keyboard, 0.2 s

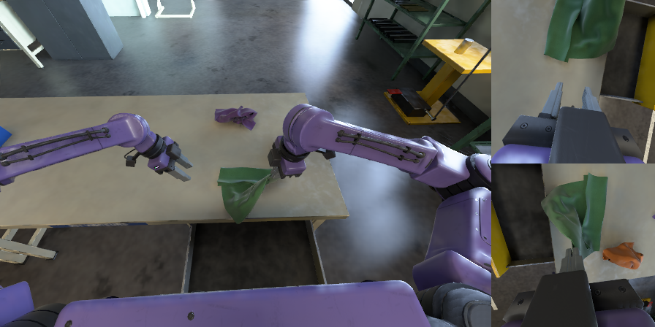R 90 457 293, -14 98 13, -17 -15 97, 2. L -193 511 335, 43 90 2, 2 1 -100, 40. Base. Head -3 54. Camera 1476, 0 81 58, 100 0 0

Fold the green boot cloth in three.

R> a7 r29 w14 e1 j1 x2 L> d2 r7 w2 l5
